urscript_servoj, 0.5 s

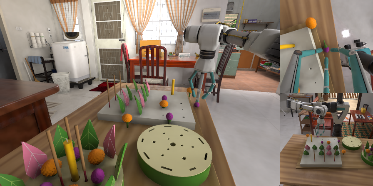R joints 129 66 -108 136 -83 97 112, 361 -257 837, 0 -19 -98, -72 68 -13, 34, tips 0 -23 200, 20 12 200, -20 12 200. Torso joints 187. Camera 490 442 1105, 22 -91 -35, -97 -23 0
servoj([2.2439, 1.1445, -1.8874, 2.3719, -1.4500, 1.6879, 1.9543])
rq_move(206)
set_thumb([0.000, -0.023, 0.200])
set_index([0.020, 0.012, 0.200])
set_middle([-0.020, 0.012, 0.200])
set_torso([0.187])

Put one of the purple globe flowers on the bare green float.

servoj([2.2191, 1.1765, -1.9006, 2.4365, -1.5496, 1.6569, 1.9488])
rq_move(205)
set_index([0.021, 0.012, 0.200])
set_middle([-0.021, 0.012, 0.200])
